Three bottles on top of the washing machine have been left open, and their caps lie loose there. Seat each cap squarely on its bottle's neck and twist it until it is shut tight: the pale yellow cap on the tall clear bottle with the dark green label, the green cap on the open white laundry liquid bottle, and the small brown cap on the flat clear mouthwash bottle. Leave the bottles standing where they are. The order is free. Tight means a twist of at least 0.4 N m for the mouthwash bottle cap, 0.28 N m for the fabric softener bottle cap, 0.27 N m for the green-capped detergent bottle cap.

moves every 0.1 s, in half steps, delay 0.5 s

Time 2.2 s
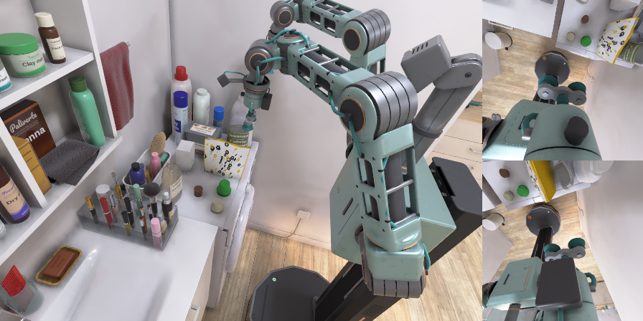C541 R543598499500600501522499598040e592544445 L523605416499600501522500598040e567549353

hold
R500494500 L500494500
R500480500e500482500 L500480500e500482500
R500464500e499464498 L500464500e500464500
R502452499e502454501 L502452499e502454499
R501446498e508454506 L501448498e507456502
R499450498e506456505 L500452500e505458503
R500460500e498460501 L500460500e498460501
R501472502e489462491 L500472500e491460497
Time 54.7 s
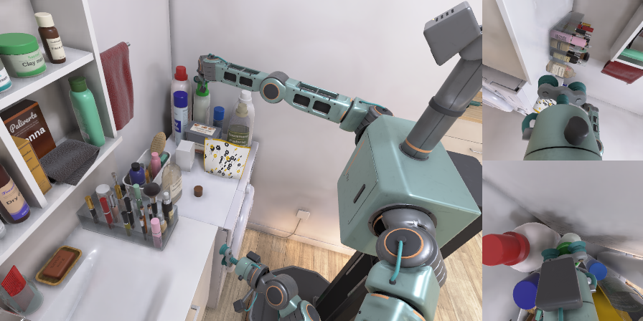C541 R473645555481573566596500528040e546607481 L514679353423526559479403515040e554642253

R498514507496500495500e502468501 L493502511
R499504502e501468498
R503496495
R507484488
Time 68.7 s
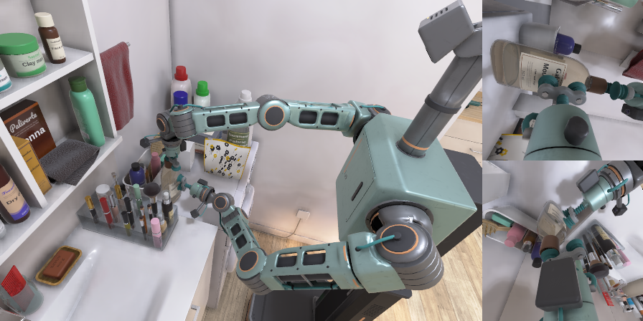C541 R463669430499600501564501423040e539604432 L468691430409501541499400500040e538672339

R510492514498422499500
R509494518497406497500
R506496521499400498500
R502496520499398498500
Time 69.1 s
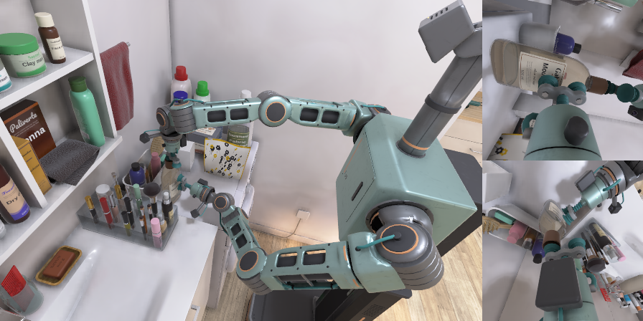C541 R463663430500600499569499428040e539600433 L468691430409501541499400500040e538672340

R500496521498398501500
R496498520498400501500
R491496519498398501500
R488498516500398500500
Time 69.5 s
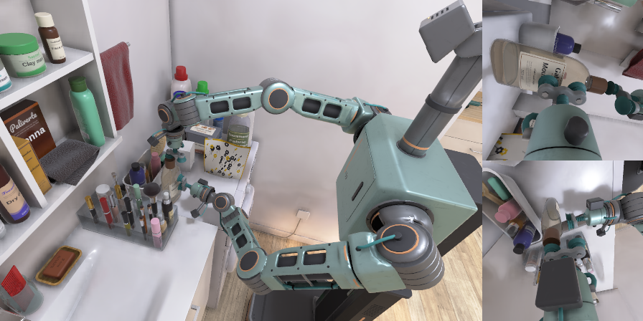C541 R465662433502600499597498474040e540593437 L468691430409501541499400500040e538672339

R486498515500398500500
R484498511500400500500
R484498509499410502500
R485498506499424502500
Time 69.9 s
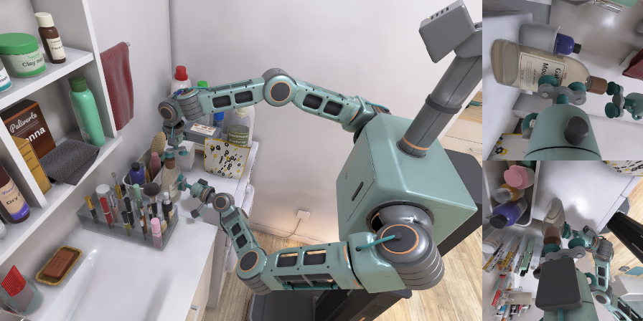C541 R464661438502600501589497546040e541588440 L468691430409501541499400500040e538672339

R488498503501446502500
R494498500501464502500
R498500499501482502500
R498500501500494500500
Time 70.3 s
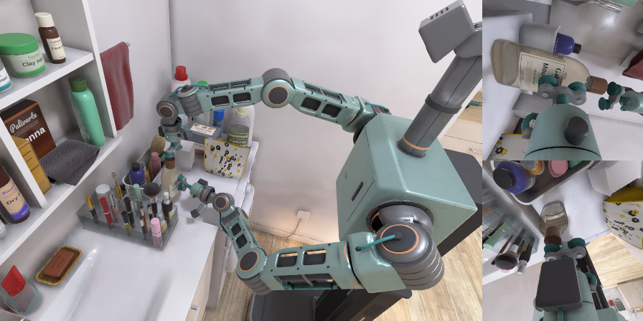C541 R461661440501600503535497594040e541589441 L468691430409501541499400500040e538672339

R500500500500498500500
hold
R500500500
hold
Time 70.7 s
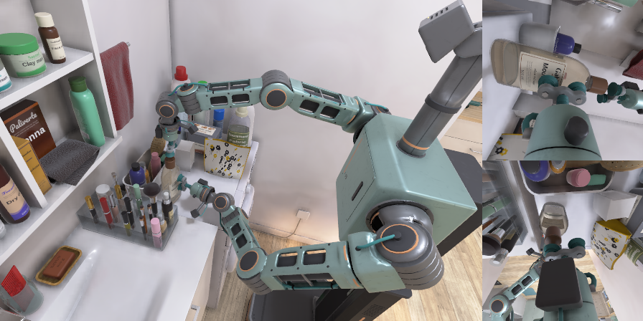C541 R459661441499600503499497600040e540590441 L468691430409501541499400500040e538672340

R500502500498500501460
R499510502496500499500
R497520505496500499500
R497524503496500499500
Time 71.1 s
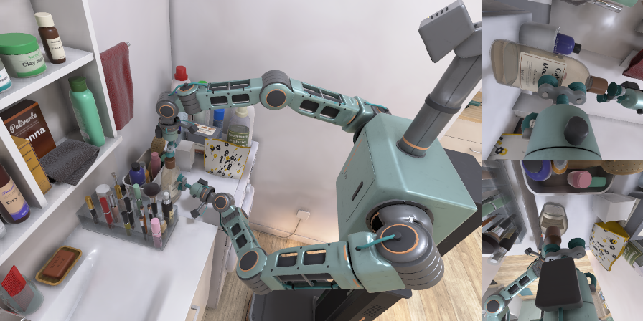C541 R459661441499600503498497600040e540591441 L468691430409501541499400500040e538672340

R498520501
R499516498
R502510499
R502508499
R501506502
